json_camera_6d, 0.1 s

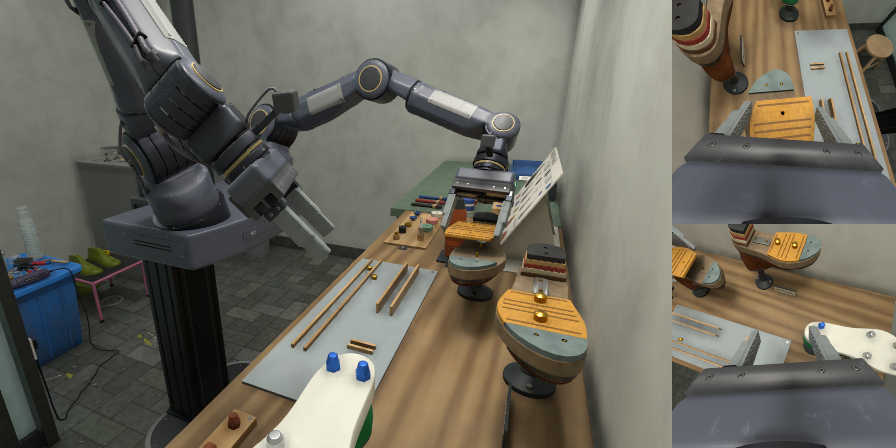R -19 16 510, 68 70 21, -5 33 -94, 70. L 263 7 790, -37 89 -28, -82 -17 55, 92. Base. Camera 1249, -2 -94 -33
{"right": {"position": [-0.019, 0.016, 0.510], "rotation": [0.730, -0.631, -0.263, -0.053, 0.332, -0.942], "gripper": 0.070}, "left": {"position": [0.263, 0.007, 0.790], "rotation": [-0.442, -0.430, -0.787, -0.816, -0.171, 0.552], "gripper": 0.092}, "base": [0.000, 0.000, 0.000]}

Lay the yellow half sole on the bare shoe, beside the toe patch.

{"right": {"position": [-0.019, 0.016, 0.510], "rotation": [0.729, -0.631, -0.263, -0.052, 0.332, -0.942], "gripper": 0.070}, "left": {"position": [0.268, 0.022, 0.768], "rotation": [-0.442, -0.431, -0.787, -0.817, -0.169, 0.551], "gripper": 0.089}, "base": [0.000, 0.000, 0.000]}
